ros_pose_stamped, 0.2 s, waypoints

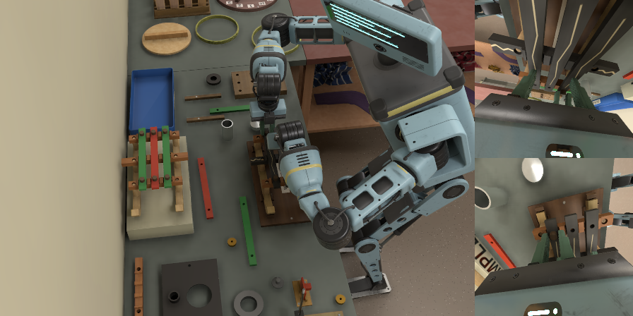R 444 -73 105, 0 0 -100, -100 -1 0, 19. L 406 -5 101, 0 -52 -86, 100 0 0, 66. Base. Camera 660 1141 1459, -6 -63 -77, -99 11 -2
right_pose: {position: {x: 0.4439, y: -0.0732, z: 0.1053}, orientation: {x: 0.710, y: -0.705, z: 0.000, w: 0.001}}
right_gripper: {position: 0.0193}
left_pose: {position: {x: 0.4064, y: -0.0048, z: 0.1005}, orientation: {x: 0.680, y: 0.682, z: -0.189, w: 0.190}}
left_gripper: {position: 0.0659}
base: {forward: 0.0000, left: 0.0000, turn_left: 0.000}

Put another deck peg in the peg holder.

right_pose: {position: {x: 0.4451, y: -0.0736, z: 0.0976}, orientation: {x: 0.710, y: -0.705, z: 0.000, w: 0.001}}
left_pose: {position: {x: 0.4061, y: -0.0045, z: 0.0858}, orientation: {x: 0.682, y: 0.684, z: -0.184, w: 0.182}}
left_gripper: {position: 0.0661}
